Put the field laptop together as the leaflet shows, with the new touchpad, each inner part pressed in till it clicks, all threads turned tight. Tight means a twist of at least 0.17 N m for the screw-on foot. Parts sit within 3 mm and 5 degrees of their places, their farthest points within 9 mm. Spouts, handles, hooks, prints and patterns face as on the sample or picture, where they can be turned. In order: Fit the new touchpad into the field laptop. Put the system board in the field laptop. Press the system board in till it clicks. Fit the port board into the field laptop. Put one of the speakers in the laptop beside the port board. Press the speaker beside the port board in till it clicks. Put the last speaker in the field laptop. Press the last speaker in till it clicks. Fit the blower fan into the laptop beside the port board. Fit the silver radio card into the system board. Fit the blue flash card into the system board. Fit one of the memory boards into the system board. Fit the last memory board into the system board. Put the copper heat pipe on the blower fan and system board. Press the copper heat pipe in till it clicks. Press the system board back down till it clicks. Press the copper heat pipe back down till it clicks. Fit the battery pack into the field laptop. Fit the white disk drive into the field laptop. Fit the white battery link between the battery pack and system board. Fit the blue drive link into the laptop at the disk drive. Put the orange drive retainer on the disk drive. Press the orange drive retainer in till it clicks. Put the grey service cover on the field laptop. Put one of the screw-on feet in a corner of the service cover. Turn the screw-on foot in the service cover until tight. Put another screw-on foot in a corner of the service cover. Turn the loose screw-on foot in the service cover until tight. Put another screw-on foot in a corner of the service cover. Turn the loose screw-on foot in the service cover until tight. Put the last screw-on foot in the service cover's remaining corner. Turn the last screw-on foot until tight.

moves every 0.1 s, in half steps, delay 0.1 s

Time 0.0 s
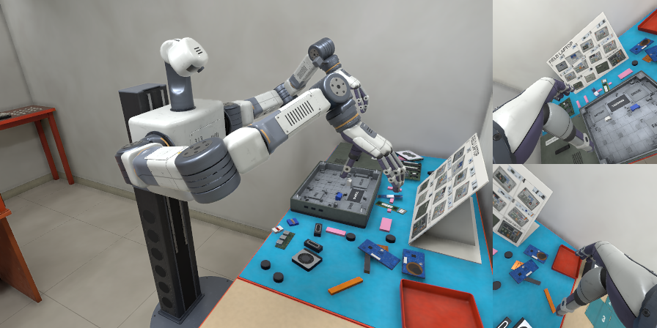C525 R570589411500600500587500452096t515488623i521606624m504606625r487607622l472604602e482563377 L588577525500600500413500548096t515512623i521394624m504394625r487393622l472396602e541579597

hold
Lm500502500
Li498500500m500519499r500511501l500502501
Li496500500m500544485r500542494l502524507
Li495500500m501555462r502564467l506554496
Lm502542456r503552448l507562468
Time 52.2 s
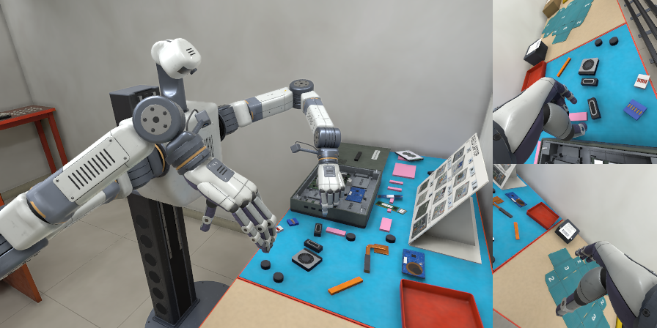C525 R494584359500600500594500467096t515488623i521606624m504606625r487607622l472604602e402577349 L557639459500600501514499599026t515482625i515425625m506457574r490460566l479461560e555572561

L496508486
L498502496
hold
hold
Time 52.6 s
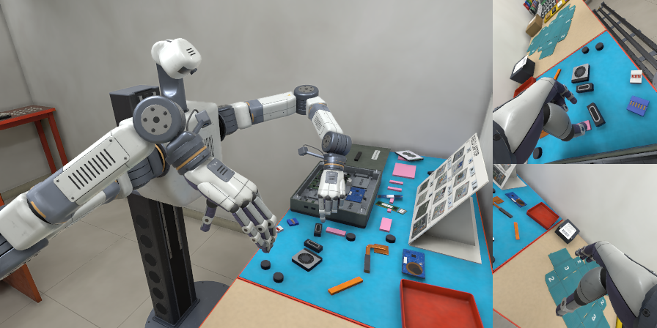C525 R494584359500600500594500467096t515488623i521606624m504606625r487607622l472604602e402577349 L556641455500600500533500595026t515482625i515425625m506457574r490460566l479461560e557575556

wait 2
L495512502
L486526504500498500500
L478544505e501504502
L476548504500496500500e502506495
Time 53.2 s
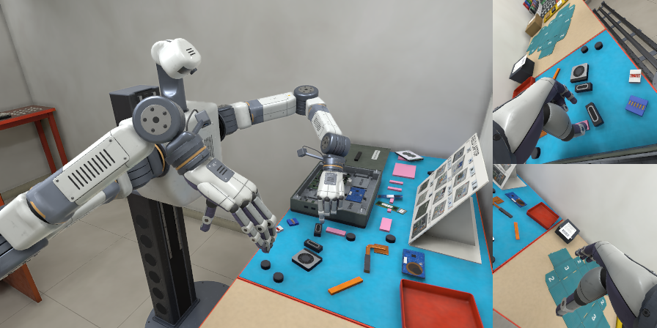C525 R494584359500600500594500467096t515488623i521606624m504606625r487607622l472604602e402577349 L555644455500600500532500595026t515482625i515425625m506457574r490460566l479461560e557576556

L482544504
L490532502
L498520501
L502514499
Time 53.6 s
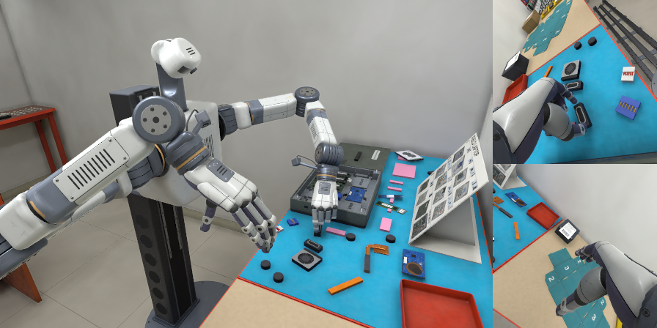C525 R494584359500600500594500467096t515488623i521606624m504606625r487607622l472604602e402577349 L552652456500600500530500595026t515482625i515425625m506457574r490460566l479461560e558578555

hold
hold
Li500499500
hold
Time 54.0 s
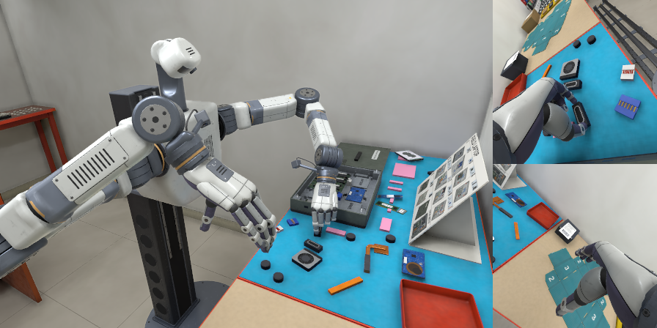C525 R494584359500600500594500467096t515488623i521606624m504606625r487607622l472604602e402577349 L552653456500600500530500595026t515482625i515425625m506457574r490460566l479461560e558578555

hold
Lt500495500i500505500
hold
L500502500t500495500
Lt500494500i500506500
hold
Lt500494500i500505500
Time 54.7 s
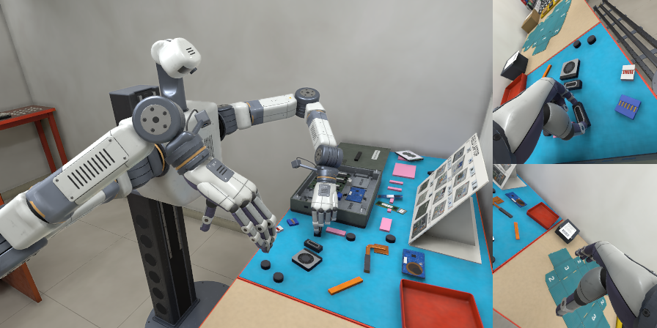C525 R494584359500600500594500467096t515488623i521606624m504606625r487607622l472604602e402577349 L552652456500600500530500595022t515480625i515428626m506457574r490460566l479461560e558578555

Lt500495499i500504499r500500499
Lt500490498i501509498m500500498r500500498l500499498
Lt501486497i502513497m500500497r500500497l500500497
Lm500500497r500500497l501500497
Li501513497m500500497r500500497l501500497
Lm500500497r500500497
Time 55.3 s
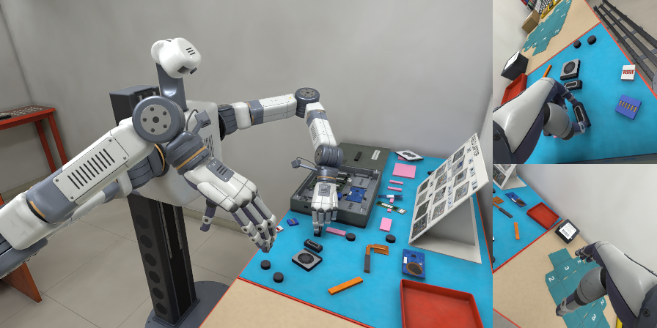C525 R494584359500600500594500467096t515488623i521606624m504606625r487607622l472604602e402577349 L552652456500600500530500595022t515479625i516429626m506456571r490460563l479461556e558578555

hold
Lm500500497r500500497l500500498
hold
Lm500500497r500499497l500499498
hold
Lm500500497r500499498l500499498
hold
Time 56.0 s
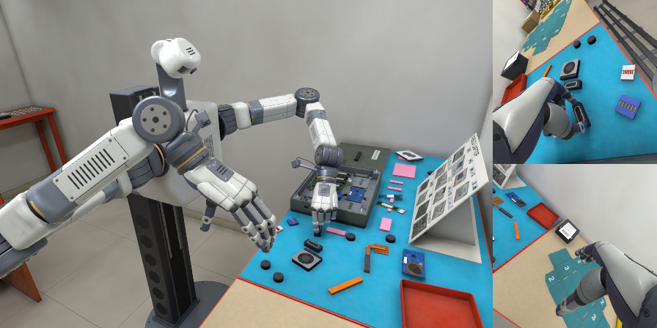C525 R494584359500600500594500467096t515488623i521606624m504606625r487607622l472604602e402577349 L552652456500600500530500595022t515479625i515429626m506456565r490459558l479460552e558578555

hold
L501498502m500499498r499499499l500499499
L501488502
L503460503500494500500
L509434505500486500500r500498499
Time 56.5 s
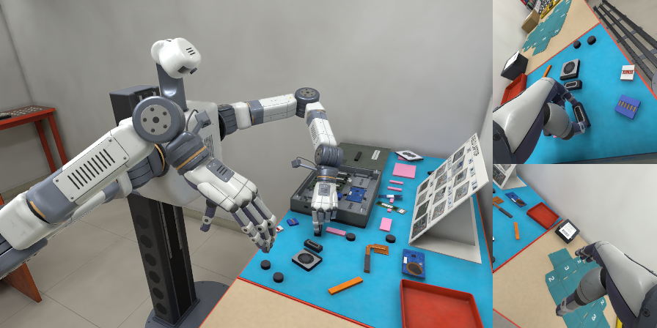C525 R494584359500600500594500467096t515488623i521606624m504606625r487607622l472604602e402577349 L552652456500600500530500595022t515479625i515429626m506455563r490459557l478459551e558578555

L525420513499460498500e481448532
L541426524502434499500e475440542
L554442529500416500500e473446542
L557458530501410502500
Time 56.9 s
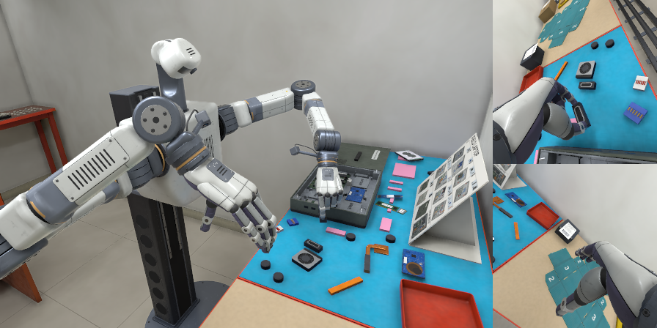C525 R494584359500600500594500467096t515488623i521606624m504606625r487607622l472604602e402577349 L557637459501600501500499600022t515479625i515429626m506455562r490457556l478459551e553567563

L557474530501410502500
L555486531500410500500
L557498530500410500500
L554508529500412500500e506496484
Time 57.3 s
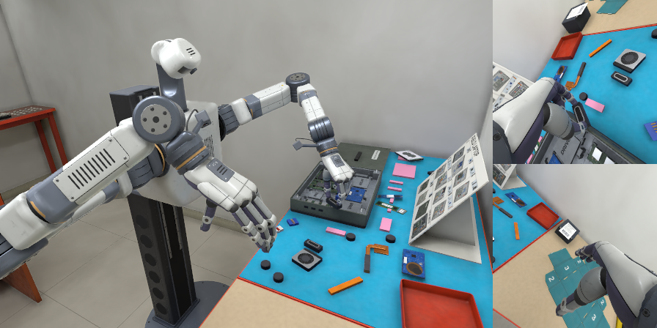C525 R494584359500600500594500467096t515488623i521606624m504606625r487607622l472604602e402577349 L567633464500600501451499587022t515479625i515429626m506455562r490457556l478459551e551565566

L545524524500428500500
L533532516502448499500
L517526510502470499500
L506512504
